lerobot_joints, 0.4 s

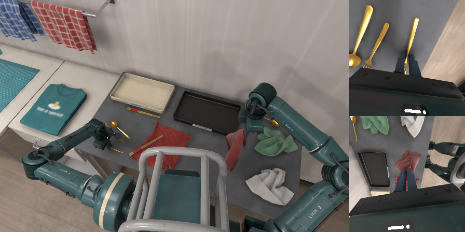R joints 119 33 -91 94 -64 103 140, 429 -126 373, 0 0 -100, -97 -24 0, 6. L joints 96 90 -124 100 85 -63 -79, 332 506 17, 0 0 -100, -100 0 0, 12. Torso joints 448. Base. Camera -58 -36 1122, 52 21 -83, 33 -94 -3
{"right_j1.pos": 119.3, "right_j2.pos": 32.7, "right_j3.pos": -90.7, "right_j4.pos": 94.3, "right_j5.pos": -64.2, "right_j6.pos": 102.9, "right_j7.pos": 140.3, "right_grip.pos": 5, "left_j1.pos": 96.4, "left_j2.pos": 90.3, "left_j3.pos": -124.0, "left_j4.pos": 100.2, "left_j5.pos": 84.9, "left_j6.pos": -62.6, "left_j7.pos": -78.9, "left_grip.pos": 11, "t1.pos": 448.1, "forward.pos": 0.0, "left.pos": 0.0, "turn_left.pos": 0.0}

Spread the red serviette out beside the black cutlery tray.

{"right_j1.pos": 119.3, "right_j2.pos": 32.8, "right_j3.pos": -90.7, "right_j4.pos": 94.4, "right_j5.pos": -64.1, "right_j6.pos": 102.9, "right_j7.pos": 140.3, "right_grip.pos": 3, "left_j1.pos": 96.9, "left_j2.pos": 91.1, "left_j3.pos": -123.2, "left_j4.pos": 101.1, "left_j5.pos": 84.6, "left_j6.pos": -64.0, "left_j7.pos": -78.8, "left_grip.pos": 24, "t1.pos": 448.1, "forward.pos": 0.0, "left.pos": 0.0, "turn_left.pos": 0.0}
